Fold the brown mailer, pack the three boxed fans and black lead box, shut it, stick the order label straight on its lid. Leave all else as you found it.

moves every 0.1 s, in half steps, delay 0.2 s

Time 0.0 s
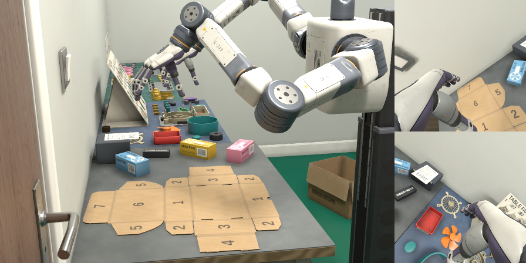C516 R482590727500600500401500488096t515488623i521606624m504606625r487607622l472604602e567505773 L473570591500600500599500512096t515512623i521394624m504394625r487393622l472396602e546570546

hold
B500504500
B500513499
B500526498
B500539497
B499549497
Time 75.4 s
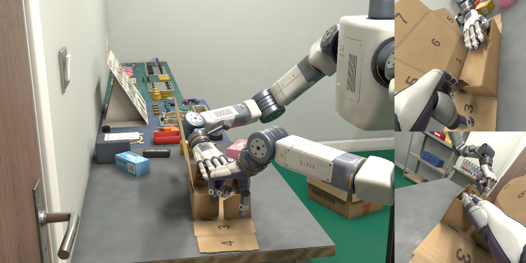C516 R515641601527590467519462410029t551605574i527644597m504653602r483644597l460621587e558604687 L518629537488599508569514429050t515497624i515409626m506457574r490460566l479461560e600586462

Rl499503494
Rl499502495
hold
L492500484498514498500
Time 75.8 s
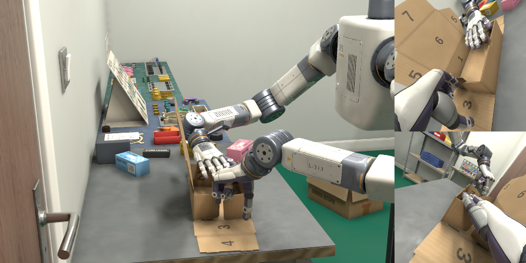C516 R515641601527590467519461410028t551606574i527644597m504653602r483644597l459625580e558604687 L518629537489599508569514429049t515497624i515409626m506457574r490460566l479461560e601585462

Rl500501500 L485494456492540494500
Rl500500501 L478488433488558490500
Rt498499503l501500502 L476484429486566488500
Rl501499502 L480490439490560490500t500498498i500503497
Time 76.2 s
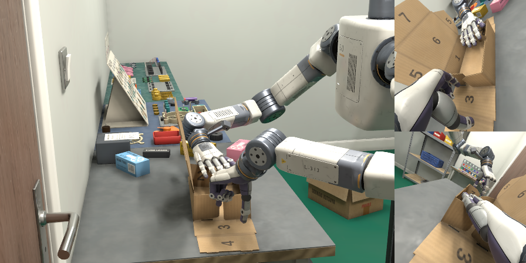C516 R515641601528590467519461410028t551606574i527644597m504653602r483644597l459625580e558604687 L516627529494600505552507415049t515497624i515409626m506457574r490460566l479461560e597581460

Rt497499503l501499502 L485500454498546496500t500495499i500502500
Rt498499503l500499502 L489512464504534500500t501487499i501511501m500500498r500500498l500500498
Rl500499502 L491522468506528504500t500498496i500503493m501500500r499500500l500501500
Rt497499503l500499502 L491526472506526504500t500500493m500500501r500500501l500500501
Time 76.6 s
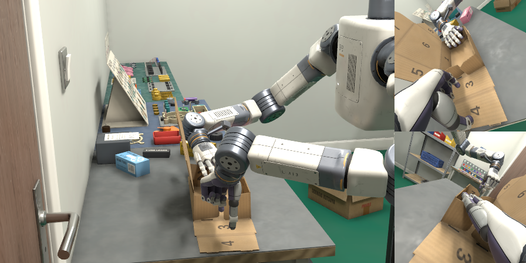C516 R515641601528590467519461410028t551605574i527644597m504653602r483644597l460624582e558604687 L514627519499600504520504402042t515492623i515413625m506457574r490460565l479461559e591581463

Rt498498503l500499502 L493528474508524504500t500503493i500497492m500500501l500500501
Rl500499502 L493528474508522504500t500498491i500502492
Rt497499503l500498502 L493528474508524504500t500495491i500504492
Rl500498503 L495522480506520502500t500495493i500504493
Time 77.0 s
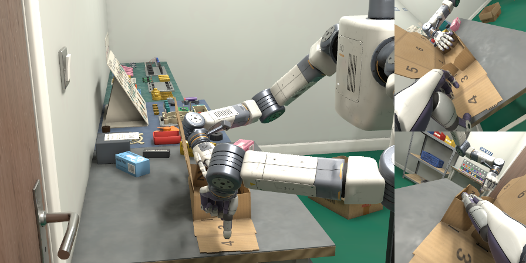C516 R515641601528590467519461410029t551605574i527644597m504653602r483644597l460624584e558604687 L513632513496599510502510401038t515490615i515417615m506457574r490460566l479461560e589584464

Lt500493498i500505499m500500499r500500499l500500499
Lt500499499i500501500m500499500r499500500l501500500
Rl500498502 Lt500500499i500500499m500500501
Rl500498502 Lm500500501
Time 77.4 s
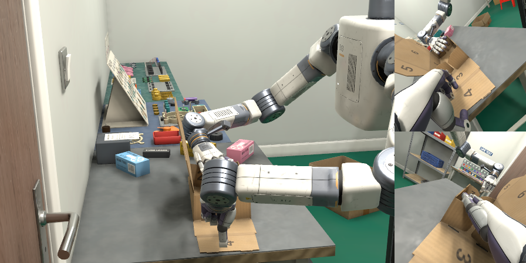C516 R515641601528590467519461410029t551605575i527644597m504653602r483644597l460622586e558604687 L512634511496599513493513401030t515484609i516422610m506456574r490460566l479461559e587585466

L496506502
Rl499500500 L502522508498500500500
L508540514496500502500
Rl500500499 L508546514
Rt498500502l500501499 L502542510498498500500
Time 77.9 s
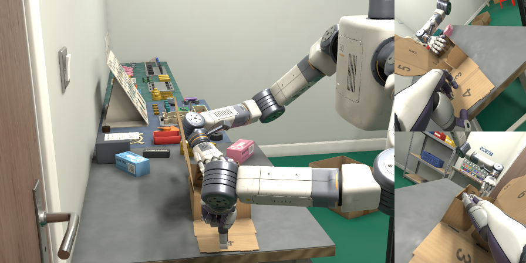C516 R515641601528590467519461410029t551605575i527644597m504653602r483644597l460621587e558604687 L513638512495599511493511401031t515485608i516421608m506456575r490460566l479461560e588586466

Rl500501498 L498526508
Rl500502498 L498512512
Rt499498502 L498508516
Rl500501499 L496508516
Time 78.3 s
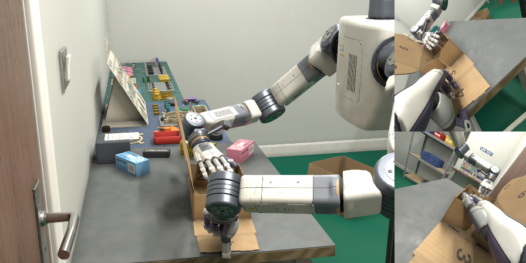C516 R515641601528590467519461410028t552605574i527644597m504653602r483644597l460622585e558604687 L514643514495599510494510401031t515485607i516421608m506456575r490460566l479461560e589588467

Rt500498503 Lt501500500
Rt498499503 L498508510
L498504510
Rt496500502 L498496508t500498500
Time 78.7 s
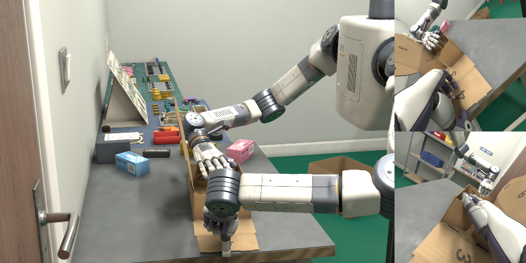C516 R515641601528590467519461410029t551605574i527644597m504653602r483644597l460624584e558604687 L514642515495599509495509401033t516487608i516421608m506456575r490460566l479461560e588588467

Rt497500502l500499501 L498486508
L498472510t499497500
L498462512t500493499i501504499m500500499r500500499l500500499
L498458516t500488498i501509498m500500497r500500497l500500497
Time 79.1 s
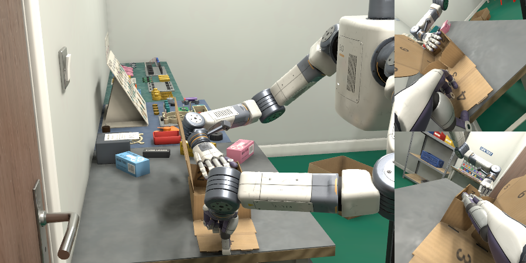C516 R515641601527590467519461410028t551605574i527644597m504653602r483644597l460623585e558604687 L514639516495599510495510401034t516488609i516422608m506456575r490460566l479461560e588587467

Rt498499502 L495458520t500483495i502513496
L495460522t500483496m500500497r500500497l501500497e492484496
Rt497499502 L493468522504500500500t501484496m500500497r500500497l501499497
Rt497500502 L493478522506496498500t501489499i500501501m500500497
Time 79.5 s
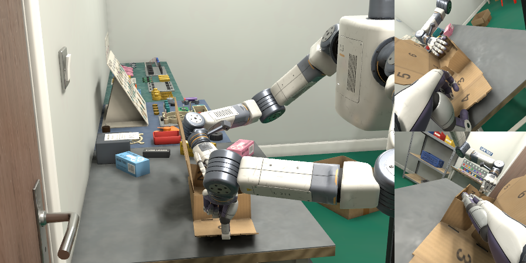C516 R515641601527590467519461410028t551605574i527644597m504653602r483644597l460623585e558604687 L513631518495599510495510401021t516481607i518434605m506456572r490460563l479461557e588585466

L491482520508494498500t501493499m500500497r500500497l500500498
L492486518508494498500t501497500m500500497r500499497l500500498
L492492514506496500500t500497500i500501500m500500497l500500498
L494496512t500499500i500500499m500500497r500499497l500499498
